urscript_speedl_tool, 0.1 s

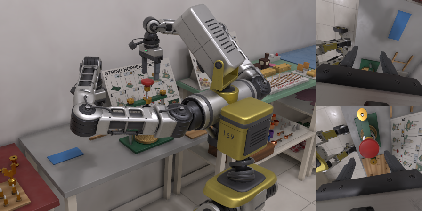R -18 523 1463, 0 100 0, -61 0 79, 76. L -226 623 1237, 0 100 0, -61 0 79, 59. Base. Camera 854, 1 42 91, 100 -3 0

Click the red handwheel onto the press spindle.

speedl(in_tool([-0.205, -0.044, -0.025, 0.00, 0.00, 0.00]), a=5) # right
rq_move(79) # right
speedl(in_tool([0.000, 0.000, 0.000, 0.00, 0.00, 0.00]), a=5) # left
rq_move(119) # left
set_base([0.000, 0.000, 0.00])
